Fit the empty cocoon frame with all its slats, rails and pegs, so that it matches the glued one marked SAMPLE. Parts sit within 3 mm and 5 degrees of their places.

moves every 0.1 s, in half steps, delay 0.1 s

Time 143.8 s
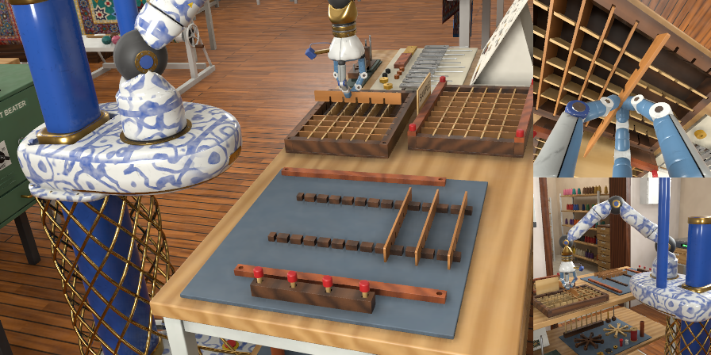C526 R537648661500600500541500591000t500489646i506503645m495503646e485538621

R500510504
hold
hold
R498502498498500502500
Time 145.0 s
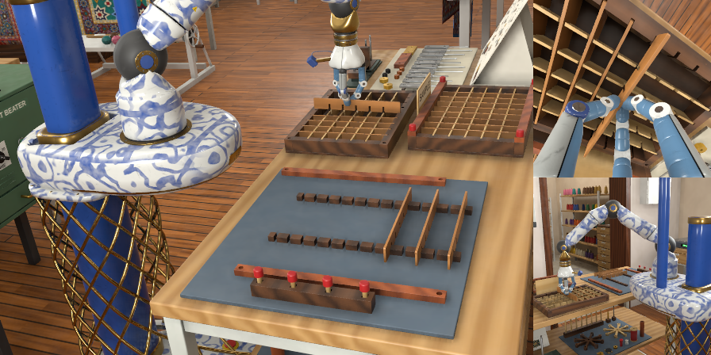C526 R537653663497600500540501592000t500489646i506503645m495503646e487541622

R502506500497500494500
R500504498
R500502496
R499502494500500498500
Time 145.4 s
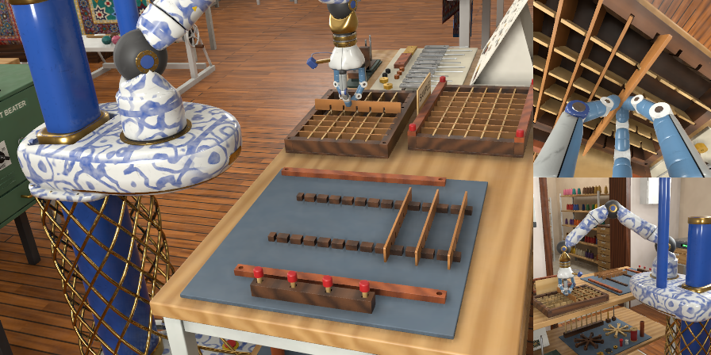C526 R537653663500600499540501592000t500489646i506503645m495503646e486541623

R498502496
hold
R500500502
R500504502
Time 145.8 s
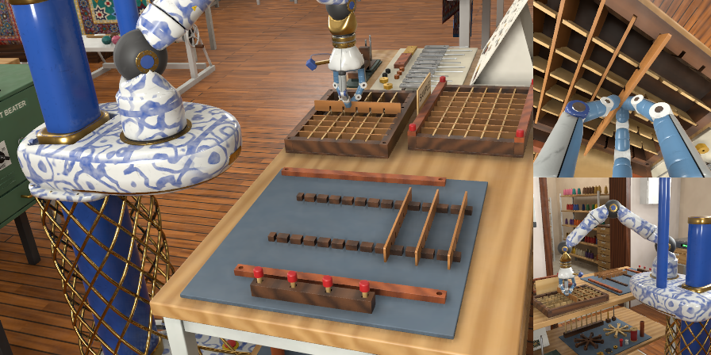C526 R537654662500600499540501592000t500489646i506503645m495503646e486540623

R500508502
hold
hold
Rm517490487
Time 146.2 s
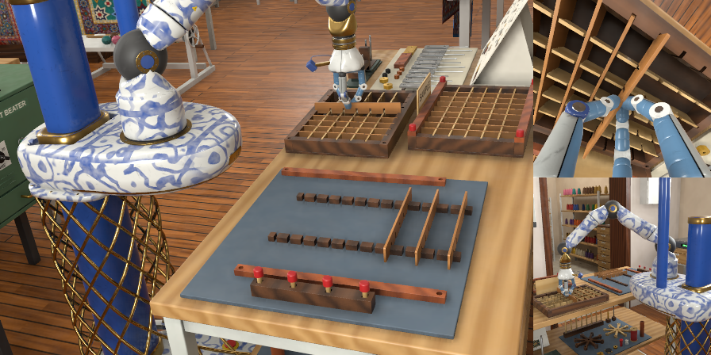C526 R537655662500600499540501592000t500489646i506503645m495503646e486541623

hold
R500502500
R500508500
R500516500
R500520500
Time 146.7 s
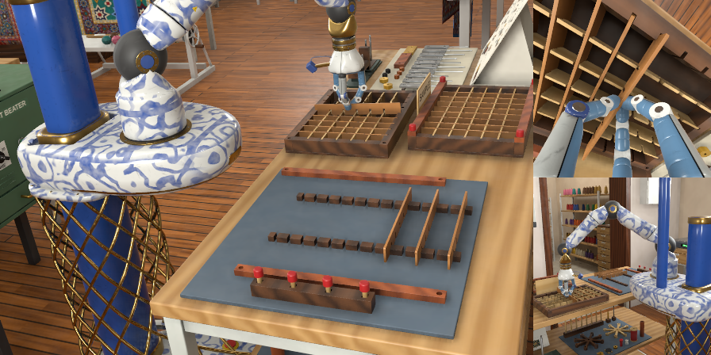C526 R537656662500600498540501592000t500489646i506503645m495503646e487541623

R502518500
R500512500
hold
hold
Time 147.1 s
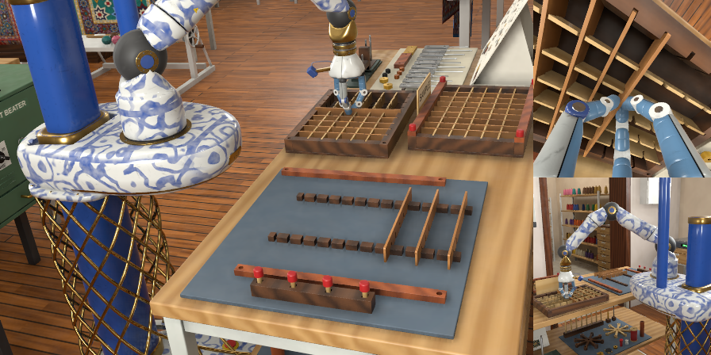C526 R537659662501600499540501592000t500489646i505503645m495503646e488543624

hold
R500502500t500508496i491495494m509495494
R500500502t500499500i499500500m501500500
R500498504i501500500m499500500
R500498504t500499500i502501500m499501500
R500496502t500499499m499501499
